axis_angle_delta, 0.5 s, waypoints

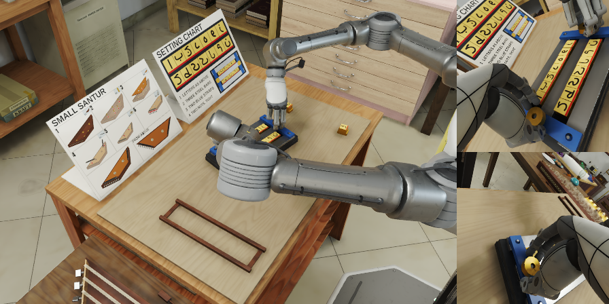R 627 -99 894, 0 0 -100, -53 85 0, 34, tips 14 26 134, 26 76 135, 7 75 135, -11 44 71. L 676 129 896, -3 -4 -100, -68 73 0, 35, tips 14 -25 134, 26 -76 136, 6 -76 135, -11 -43 71. Base. Camera 116 920 1843, 41 -59 -70, -82 -57 0

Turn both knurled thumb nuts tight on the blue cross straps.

right position: 0.1 0.3 0.1; rotation: -0.01 0.00 1.00 39.8; gripper: 2.6; thumb: 0.1 0.4 0.0; index: 0.0 -0.4 0.0; middle: 0.0 -0.4 0.0; ring: -0.1 0.0 -0.1
left position: 0.1 0.2 -0.2; rotation: -0.01 -0.01 1.00 37.4; gripper: 2.3; thumb: 0.1 -0.5 0.0; index: 0.0 0.8 0.0; middle: 0.0 0.5 0.0; ring: 0.0 0.0 0.0
base: 0.0 0.0 0.0
